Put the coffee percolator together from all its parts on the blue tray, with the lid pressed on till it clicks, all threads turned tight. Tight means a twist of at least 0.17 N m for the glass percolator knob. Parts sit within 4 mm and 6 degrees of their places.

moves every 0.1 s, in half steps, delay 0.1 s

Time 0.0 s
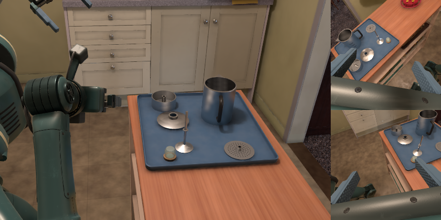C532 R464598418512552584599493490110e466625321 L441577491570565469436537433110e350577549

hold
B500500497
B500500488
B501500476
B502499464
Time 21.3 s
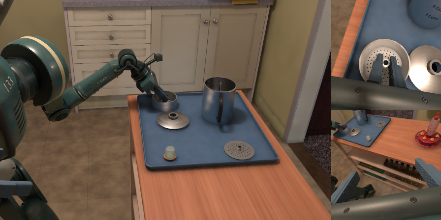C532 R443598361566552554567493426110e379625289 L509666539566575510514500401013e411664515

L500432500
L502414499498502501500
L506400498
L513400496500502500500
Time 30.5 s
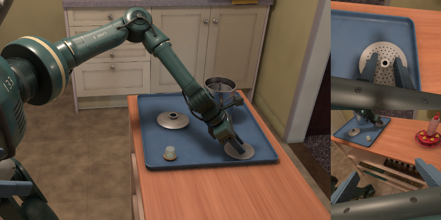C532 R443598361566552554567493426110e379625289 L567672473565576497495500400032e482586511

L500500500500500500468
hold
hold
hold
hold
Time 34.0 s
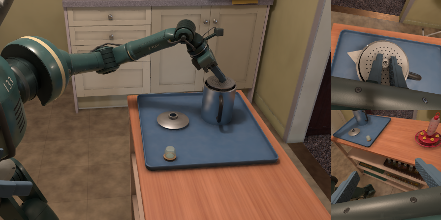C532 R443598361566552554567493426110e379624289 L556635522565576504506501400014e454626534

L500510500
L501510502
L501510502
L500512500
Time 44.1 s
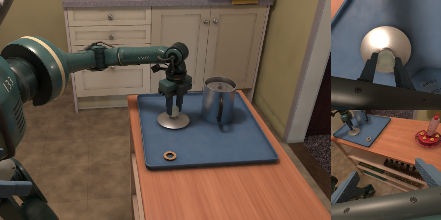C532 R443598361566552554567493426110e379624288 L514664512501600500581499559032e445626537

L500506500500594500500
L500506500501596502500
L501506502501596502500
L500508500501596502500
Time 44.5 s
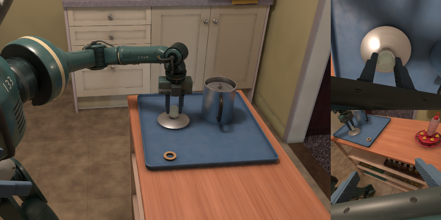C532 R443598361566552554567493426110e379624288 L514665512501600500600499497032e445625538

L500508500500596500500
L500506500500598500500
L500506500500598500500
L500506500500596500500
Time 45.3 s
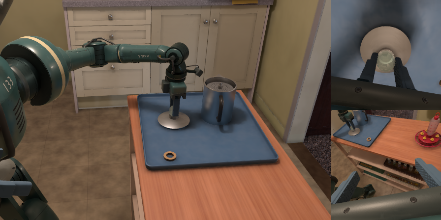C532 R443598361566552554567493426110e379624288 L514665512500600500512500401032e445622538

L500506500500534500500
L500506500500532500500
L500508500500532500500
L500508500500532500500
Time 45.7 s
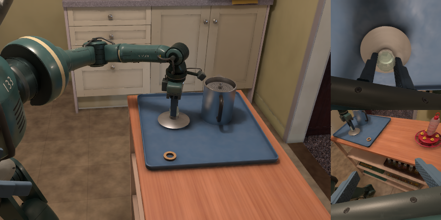C532 R443598361566552554567493426110e379624288 L514665512500600500483500401032e445622538

L500506500500530500500
L500506500500530500500
L500506500499532498500
L500506500499532498500
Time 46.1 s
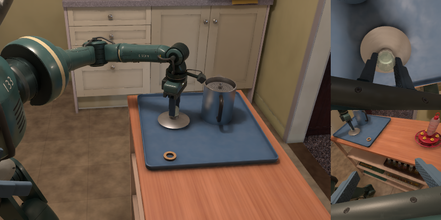C532 R443598361566552554567493426110e379624288 L514665512500600500461500408032e445622538

L500506500500532500500
L500506500500532500500
L500506500499530498500
L500506500499536498500
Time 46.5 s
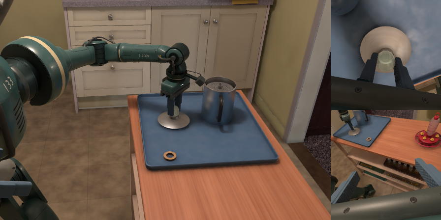C532 R443598361566552554567493426110e379624288 L514665512500600500440500420032e445621539

L500506500499560498500
L500506500499584498500
L500506500499594498500
L500506500499596498500
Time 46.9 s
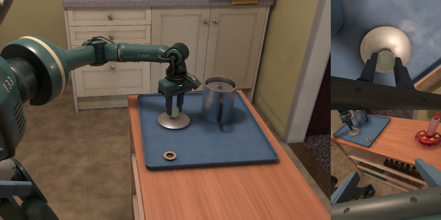C532 R443598361566552554567493426110e379624288 L514665512500600500412500452032e445621539

L500506500500596500500
L500506500500596500500
L500506500498598499500
L500506500498598499500
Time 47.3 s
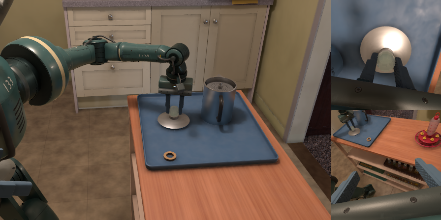C532 R443598361566552554567493426110e379624288 L514665512500600501402499520032e445620539

L500506500498596499500
L500506500500596500500
L500506500498596501500
L498506501498596501500
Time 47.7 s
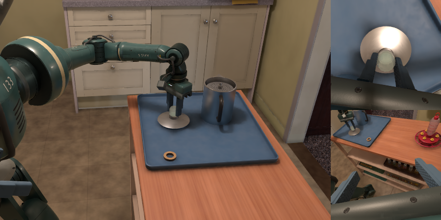C532 R443598361566552554567493426110e379624288 L514665512500600501440499580032e445620539

L498506501498596501500
L500506500498586501500
L500506500498554501500
L500506500498526501500
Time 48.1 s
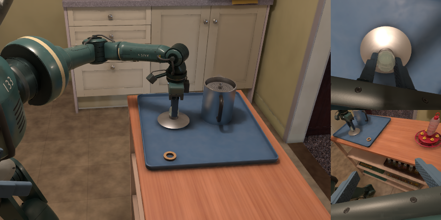C532 R443598361566552554567493426110e379624288 L514665512500600501504499600032e445620539

hold
hold
L498496501498482501500
L498482501498462501500
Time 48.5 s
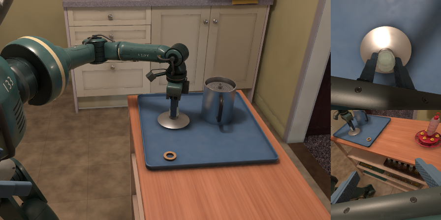C532 R443598361566552554567493426110e379624288 L514665512500600501515499599032e445620539

L500464500498440501500
L500450500500422500500
L500444500501412502500
L500442500501408502500
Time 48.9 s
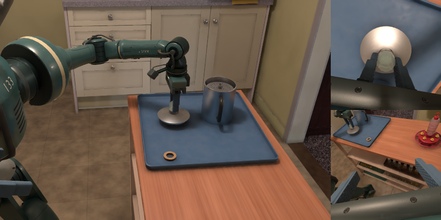C532 R443598361566552554567493426110e379624288 L514659512500600500474500597032e445620539

L500442500500408500500
L500442500500408500500
L500442500499406502500
L502444499499408502500
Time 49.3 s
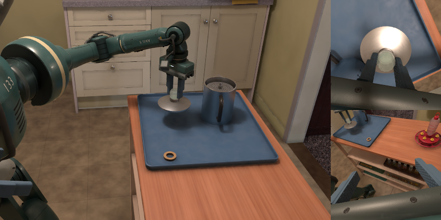C532 R443598361566552554567493426110e379624288 L514646512500600500418500558032e448617538

L504446501500408500500e516472497
L509448502502408499500e511460501
L513454502501408502500e514460498
L521460502501408502500e521464494
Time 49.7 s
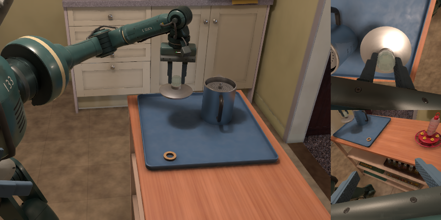C532 R443598361566552554567493426110e379624288 L515634513500600499400500492032e452611538

L532466503500406500500e524464491
L540474503500406500500
L547480505500408500500
L552482507501406502500
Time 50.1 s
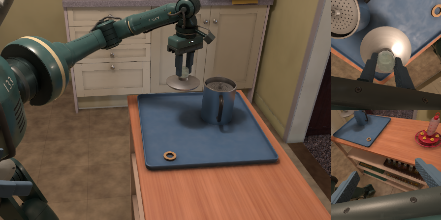C532 R443598361566552554567493426110e379624288 L522627513500600499428499431032e457603536

L552484507501408502500
L556484504500408500500e536464473
L556484504500408500500e536466468
L554488505501406502500e535460464
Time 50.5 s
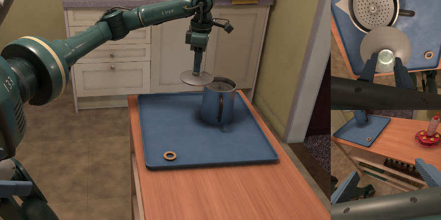C532 R443598361566552554567493426110e379624288 L533623515500600499489499401032e464593531

L548490507502406499500e530460466
L541496504502408499500e526464467
L532506503500412500500e517472474
L523512501501422502500e515488481
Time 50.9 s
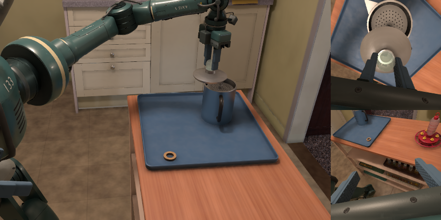C532 R443598361566552554567493426110e379624288 L544622516500600499555499417032e471585523

L511518503501444502500e510504493
L504520501500468500500e501506502
L500512500500486500500
L498502501500496500500
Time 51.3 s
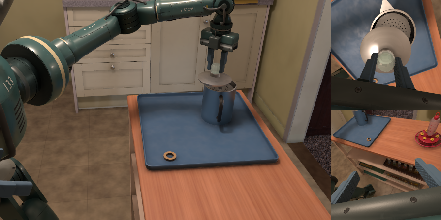C532 R443598361566552554567493426110e379624288 L547625516500600499585500448032e473584521

hold
L500500500
L502500501
L514502511
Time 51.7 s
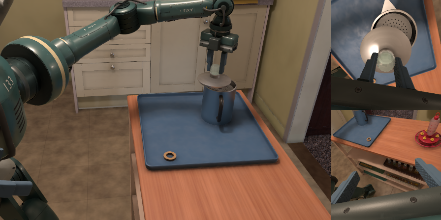C532 R443598361566552554567493426110e379624288 L547626516500600499586500449032e473584521

L525506522
L528514525
L528516523
L519518515
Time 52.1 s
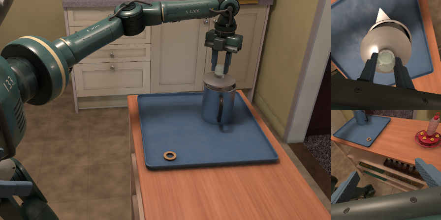C532 R443598361566552554567493426110e379624288 L552628521499600499586500449032e477583516

L508518506
L501516502
L498512501
L500506500
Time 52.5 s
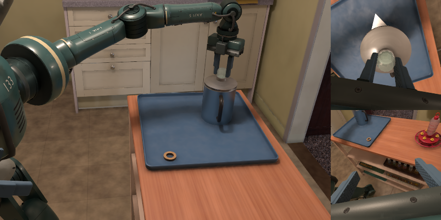C532 R443598361566552554567493426110e379624288 L554632522500600499586500449032e479585514

hold
hold
hold
L500500500500500500516
hold
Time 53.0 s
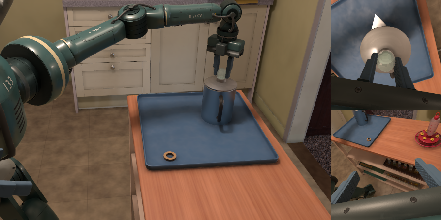C532 R443598361566552554567493426110e379624288 L554632522500600499586500449032e479585514

hold
hold
L500506500e498494499
L500518500e496492499
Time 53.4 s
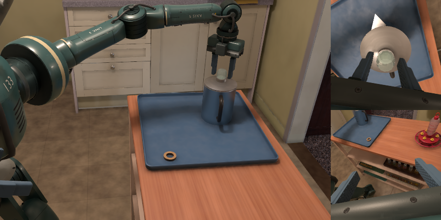C532 R443598361566552554567493426110e379624288 L554632522500600499586500449048e479585514

L500524500
L500520500
L499518502
L500520500
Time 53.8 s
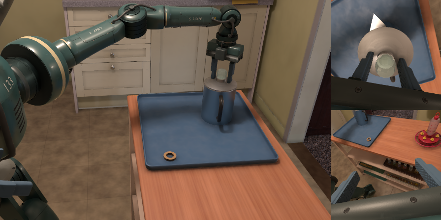C532 R443598361566552554567493426110e379624288 L554637522500600499586500449048e479584514

L500522500
L500532500
L500534500
L501536502
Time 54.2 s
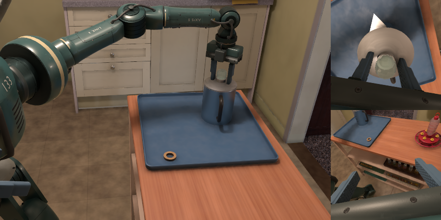C532 R442598361566552554567493426110e379624289 L553637522500600500586500449048e479585515

hold
hold
L501518502
L501500502498494501500
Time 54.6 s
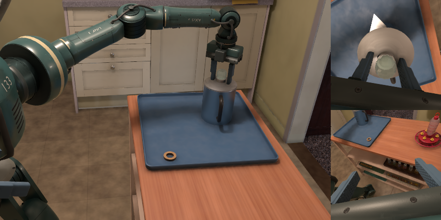C532 R442598361566552554567493426110e378624289 L553637522500600500586500449048e479585514

L500482500498472501500
L500468500498446501500
L499468498498424501500
L500480500500410500500
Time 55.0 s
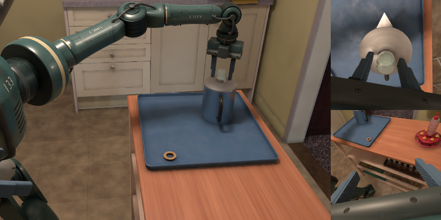C532 R443598361566552554567493426110e379624288 L553633522499600499597500475048e479583514

L502492499500406500500
L502496499501404502500e501502498
L500498500501406502500
L499502502501406502500
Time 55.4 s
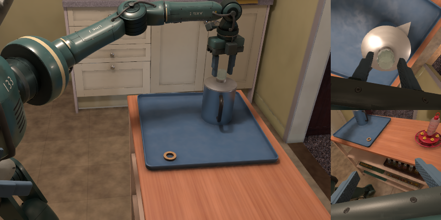C532 R443598361566552554567493426110e379624288 L554631522500600500590500544048e479582513

L500502500500412500500
L502500499500420500500
L500500500498438501500
L500500500498458501460
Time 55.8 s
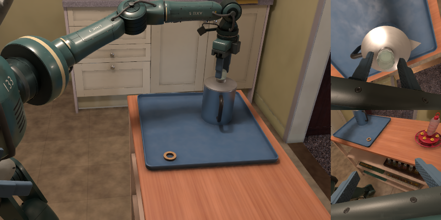C532 R443598361566552554567493426110e379624288 L554631522500600500548500588048e479581513

L500500500501478502460
L500500500501494502460
L500500500500500500463
hold
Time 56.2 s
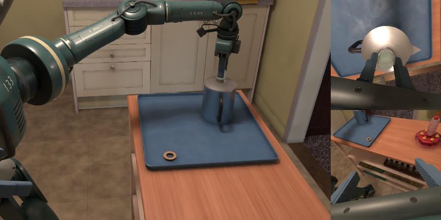C532 R443598361566552554567493426110e379624288 L554631522499600499535501594032e480581512

L500500500
hold
hold
L500510500500516500500
L500520500500532500500
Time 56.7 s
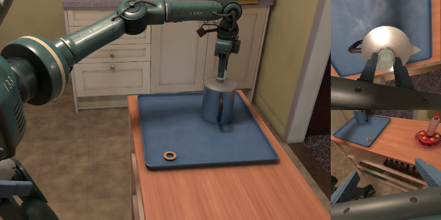C532 R443598361566552554567493426110e379624288 L554631522500600500536501593032e479581512

L500530500500540500500
L501538502500542500500
L501542502500540500500
L501546502500544500500
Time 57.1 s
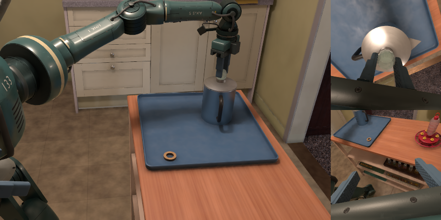C532 R442598361566552554567493426110e378624289 L554631522501600500561500579032e480581512

L501548502499570502500e494524514
L501546502499598502500
L501546502499608502500
L501546502501612502500
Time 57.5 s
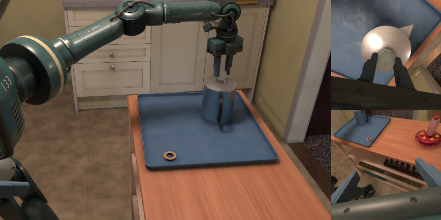C532 R442598361566552554567493426110e378624289 L553631522501600500594499534032e479582513

L501546502500614500500
L501546504501612502500
L501546502501610502500
L503546503499608502500e497524509
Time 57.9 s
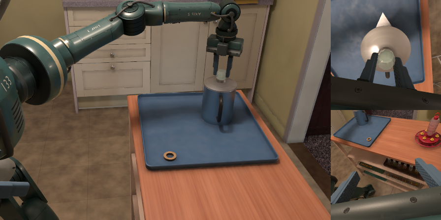C532 R442598361566552554567493426110e378624289 L553632522501600500589499455032e479582514

L501546502499584502500
L502544501499554502500
L502544501499540502500
L503544503499538504500
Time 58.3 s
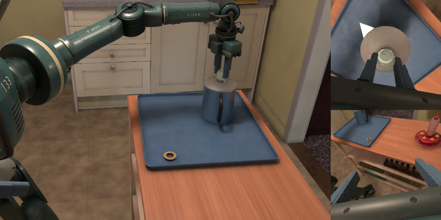C532 R442598361566552554567493426110e378624288 L553632522502600500554499416032e479584514

L503544503499538504500
L502544501499538502500
L502544501499534502500
L502544501499530504500
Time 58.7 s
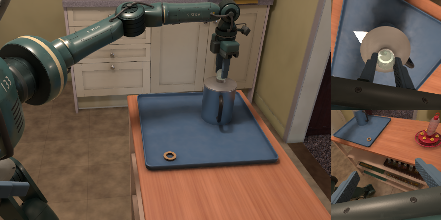C532 R442598361566552554567493426110e379624288 L553632522502600500529499404032e479584514

L502544501499528504500
L502544501499528504500
L507508502501496502500
hold
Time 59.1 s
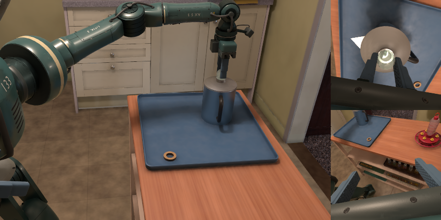C532 R442598361566552554567493426110e379624288 L553632522501600500512500401032e479584514

L504508501500492500500
hold
hold
L502518499500504500500
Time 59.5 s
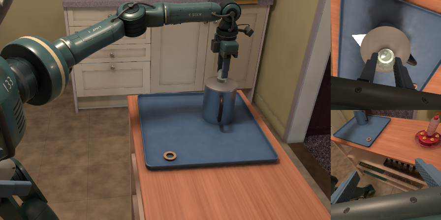C532 R443598361566552554567493426110e379624288 L554632522501600500519499402032e479583514

L500528500500508500500
L502538499501520502500
L502546501501530502500
L501550502501534502500
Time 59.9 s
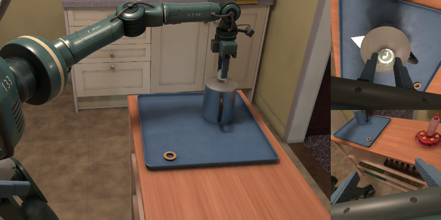C532 R442598361566552554567493426110e379624288 L554632522502600500509500400032e479583514

L501554502501536502500
L501556502499536504500
L501554502500534506500
L502554501500522506500
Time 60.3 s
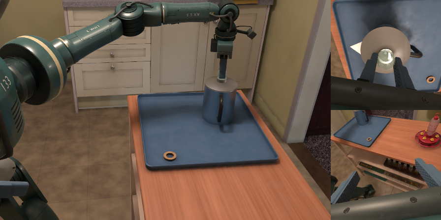C532 R442598361566552554567493426110e378624289 L554632522504600500484501401032e479584515

hold
hold
hold
L502554501500504506500
L502554501500510506500
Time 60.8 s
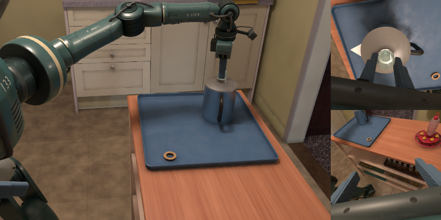C532 R442598361566552554567493426110e378624288 L554632522504600500477501403032e479584515

L502554501500520506500
L502554501500530506500
L502554501499536504500
L502554501500536506500
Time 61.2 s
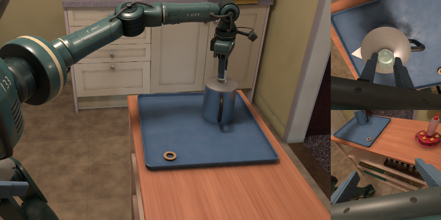C532 R442598361566552554567493426110e378624288 L554632522504600500462501408032e479584514

L502554501500536506500
L502554501500534506500
L502554501500522506500
hold
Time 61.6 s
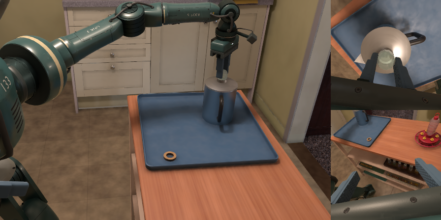C532 R442598361566552554567493426110e379624288 L554632522503600500441502419032e479584514

hold
L502554501499504504500
L501554502499510504500
L501554502500520506500
